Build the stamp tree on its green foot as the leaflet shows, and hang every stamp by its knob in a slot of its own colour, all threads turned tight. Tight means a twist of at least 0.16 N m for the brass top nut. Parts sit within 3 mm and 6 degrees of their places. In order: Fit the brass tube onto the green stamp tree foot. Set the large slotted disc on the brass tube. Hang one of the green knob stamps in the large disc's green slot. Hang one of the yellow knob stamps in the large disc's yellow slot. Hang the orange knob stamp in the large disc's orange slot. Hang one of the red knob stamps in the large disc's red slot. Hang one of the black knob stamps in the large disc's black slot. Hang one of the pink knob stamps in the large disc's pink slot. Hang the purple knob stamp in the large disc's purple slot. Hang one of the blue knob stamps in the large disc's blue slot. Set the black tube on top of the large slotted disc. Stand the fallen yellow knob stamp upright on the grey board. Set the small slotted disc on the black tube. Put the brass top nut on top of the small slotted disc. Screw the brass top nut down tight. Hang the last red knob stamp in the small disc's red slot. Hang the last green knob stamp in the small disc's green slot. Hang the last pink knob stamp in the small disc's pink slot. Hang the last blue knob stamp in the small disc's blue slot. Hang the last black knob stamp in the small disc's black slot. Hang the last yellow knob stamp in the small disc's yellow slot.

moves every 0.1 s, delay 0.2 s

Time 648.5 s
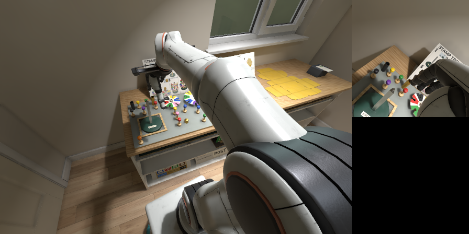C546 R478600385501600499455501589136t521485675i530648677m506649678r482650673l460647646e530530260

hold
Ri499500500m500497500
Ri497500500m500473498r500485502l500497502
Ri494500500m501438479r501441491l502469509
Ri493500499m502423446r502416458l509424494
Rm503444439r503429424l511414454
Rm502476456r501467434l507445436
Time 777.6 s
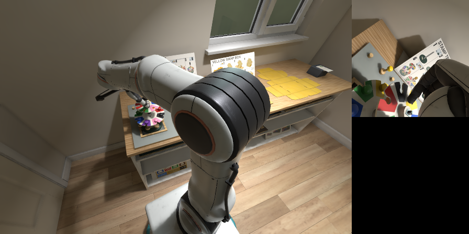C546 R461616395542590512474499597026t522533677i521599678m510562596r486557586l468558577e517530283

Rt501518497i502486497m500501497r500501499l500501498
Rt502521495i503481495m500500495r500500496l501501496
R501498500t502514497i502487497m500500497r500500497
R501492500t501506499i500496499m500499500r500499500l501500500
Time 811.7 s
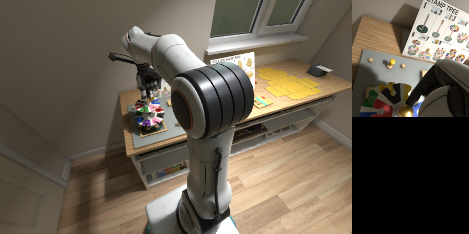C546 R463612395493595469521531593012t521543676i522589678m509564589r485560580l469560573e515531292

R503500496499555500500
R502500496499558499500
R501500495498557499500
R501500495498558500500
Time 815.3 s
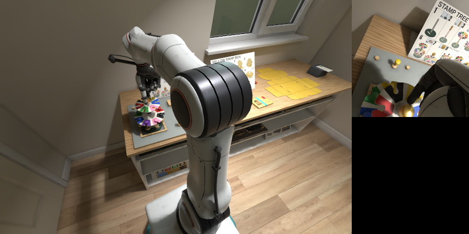C546 R463612395503595468494532594022t521536677i521597678m509562606r486557594l470555585e515531293

R498499498500460502500
R498499498500461502500
R498499497500461501500
R499499496500460501500
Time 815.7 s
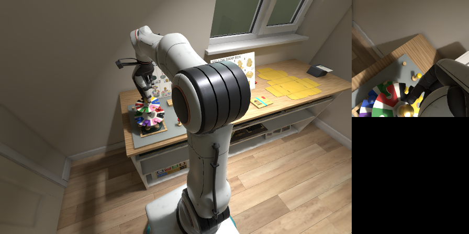C546 R462612395521595476440532573022t521536677i521597678m509562606r486557594l470555585e516532295

R499499496499459501500
R500499496499458501500
R500500496499459500500t500502500i500498500
R501500496499458500500t500505500i500495500
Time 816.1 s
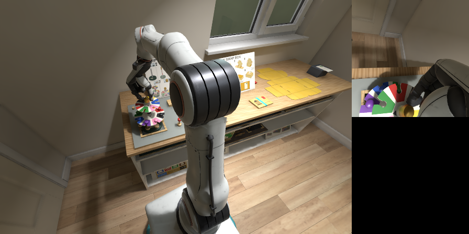C546 R462612394531595493408531524022t521536677i521597678m509562606r486557594l470555585e514533301

R501500496498458500500t500505500i500495500
R502499496498459500500t500505500i500494500
R502499496499462499500t500504500i500494500
R501499497499475499500t500504500i501494500
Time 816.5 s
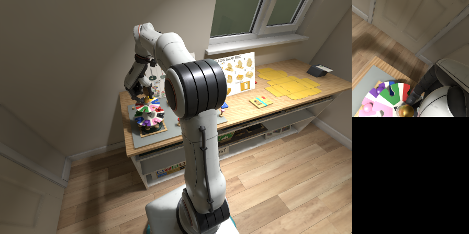C546 R462612394529595513412531464016t521540677i521593678m509562606r486557594l470555585e511536307

R500500499498501499500t500502499i501497499
R500500501498525500500t500506498i501495498m500500497r500500498l500501498
R500500502499538500500t501510497i501492497m500499495r500500496l501500496
R500499503500544500500t502511497r500500496l501501496
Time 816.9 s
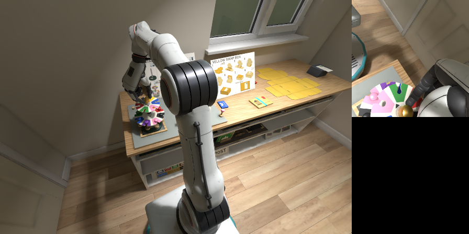C546 R462612394523595521429531437013t521542677i522589679m509562606r486557594l470555585e509538311

R500499503500545500500i501491498m500500495r500500496l501501496
R501499502501543501500m500500495r500500496l501501496
R501499502501543501500r500500496
R502499502501542501500m500500496r500501496l500501497
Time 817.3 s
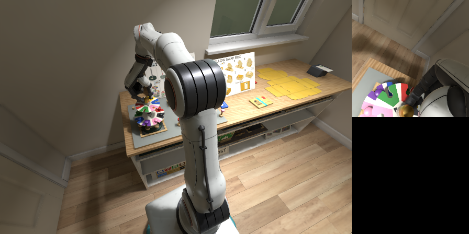C546 R462612394532595502406532489011t520543676i522589678m509562601r486557589l470556580e512536306

R502499502501541500500t503509498m500500496r500501496l500501497
R502499502502542500500
R503499501502540500500m500500496r499501496l500501497
R503499501501540500500
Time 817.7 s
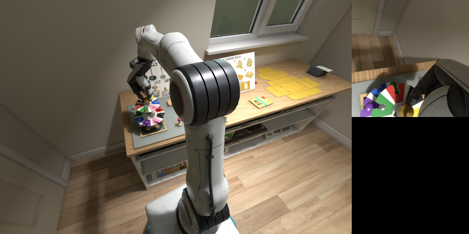C546 R462612395527595482418532548011t520543676i522589678m510562595r486558584l470558576e515533299

R503500501501540500500m500501497r499502498
R504500500501541499500
R504499499500540499500t503510498m499502498r500502499l500501499
R504500499500543499500
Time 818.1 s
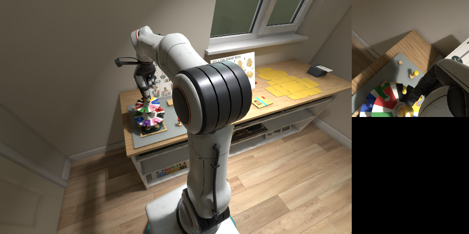C546 R462612395512595471461532586011t521543676i522589678m510562591r486559581l469559573e516531294

R504500499500545499500
R504500498500545499500
R504500497500549499500
R504500497499554499500
